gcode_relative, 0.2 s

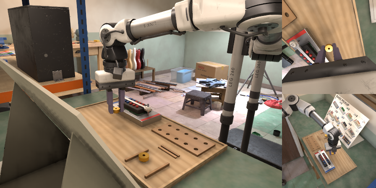R 689 -246 55, 0 0 -100, 96 -28 0, 23. Camera 1039 274 316, -62 -71 -32, -76 65 1

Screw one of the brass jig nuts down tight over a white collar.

G91 G1 X-20.3 Y-21.7 Z28.0 A-0.1 B-0.1 C-0.8 S0.0
